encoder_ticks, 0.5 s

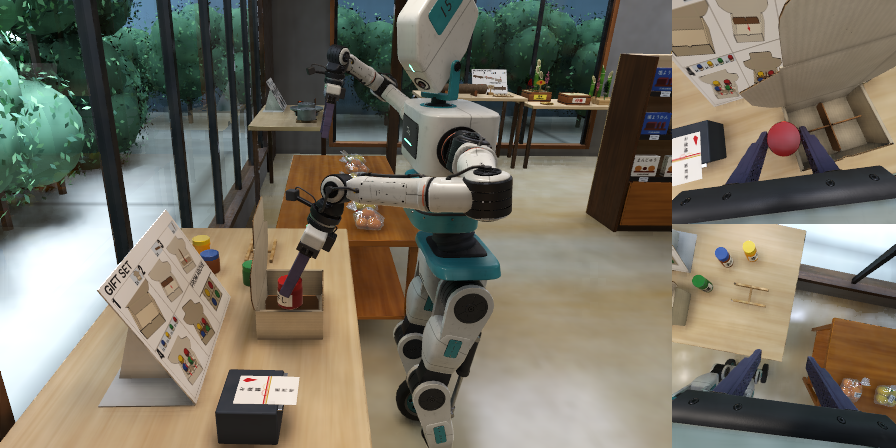R joints 131 71 -96 116 -70 106 -133, 374 -330 371, 17 0 -99, 0 -100 0, 82. L joints 99 82 -105 115 77 -61 26, 482 381 161, 42 -7 -90, -19 -98 -1, 57. Torso joints 400. Base. Camera 446 1372 703, -6 -93 -37, -100 6 1
3535,2858,958,3370,1249,3258,538,82,3175,2977,849,3356,2926,1357,2342,57,400,0,0,2048

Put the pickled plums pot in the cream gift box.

3534,2860,957,3374,1247,3255,539,82,3188,2712,857,3395,2838,1255,2765,49,402,0,0,2048
